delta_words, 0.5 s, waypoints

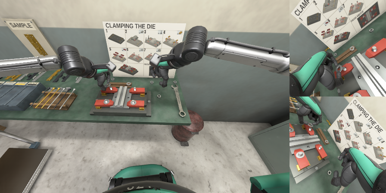R 62 294 340, 0 100 0, -48 0 88, 23, tips 16 20 106, 17 74 107, 6 43 74, -10 40 66, -21 39 60. L -186 341 359, 0 100 1, -4 1 -100, 11, tips 17 -28 106, 18 -63 108, 6 -45 64, -10 -42 58, -22 -41 52. Base. Camera 427, 1 76 65, 100 -1 0

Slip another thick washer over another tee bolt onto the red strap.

R up 1 away 1 open 1t500499500i500500500m500500499r500500500l500500500 L right 2 down 4 near 2 tipaway 0 close 4t500498499i501504498m500500500r500501500l501501501 B500500500
